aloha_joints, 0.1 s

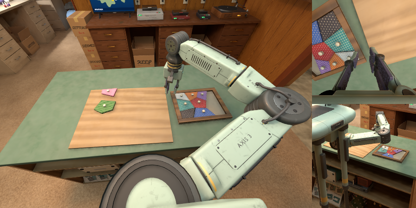R joints 69 98 -82 106 100 -96 60, 688 -129 90, 0 0 -100, 38 92 0, 30. Torso joints 617. Base. Head -5 51. Camera 232 -7 541, 63 -6 -78, -9 -100 0
[1.209, 1.716, -1.423, 1.850, 1.748, -1.674, 1.053, 0.25, 0.617, 0.000, 0.000, 0.000, -0.088, 0.889]

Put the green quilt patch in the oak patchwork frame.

[1.117, 1.709, -1.410, 1.909, 1.758, -1.671, 1.057, 0.25, 0.618, 0.000, 0.000, 0.000, -0.088, 0.888]
